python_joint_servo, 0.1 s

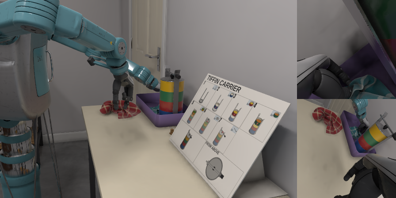R joints 114 55 -123 112 91 -44 2, 456 -222 937, -13 -17 -98, 60 77 -21, 24, tips 15 19 124, 15 74 125, 6 44 74. L joints 73 15 -93 43 30 -35 77, 717 179 807, 22 -6 -97, -96 -19 -20, 0, tips 14 -40 124, 20 -54 125, 6 -45 63. Torso joints 309. Base. Camera 436 -1185 1232, 12 96 -27, 99 -12 2
right.servo_j([1.990, 0.957, -2.147, 1.954, 1.589, -0.767, 0.042])
right.gripper.move(0.024)
right.move_thumb(0.015, 0.019, 0.124)
right.move_index(0.015, 0.074, 0.125)
right.move_middle(0.006, 0.044, 0.074)
left.servo_j([1.281, 0.258, -1.623, 0.744, 0.526, -0.609, 1.351])
left.gripper.move(0.000)
left.move_thumb(0.014, -0.040, 0.124)
left.move_index(0.020, -0.054, 0.125)
left.move_middle(0.006, -0.045, 0.063)
torso.move(0.309)
base.move(0.000, 0.000, 0.000)

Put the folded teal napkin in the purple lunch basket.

right.servo_j([1.989, 0.957, -2.147, 1.954, 1.590, -0.766, 0.040])
right.move_middle(0.007, 0.044, 0.074)
left.servo_j([1.281, 0.254, -1.622, 0.733, 0.523, -0.603, 1.351])
left.move_thumb(0.017, -0.057, 0.117)
left.move_index(0.020, -0.038, 0.117)
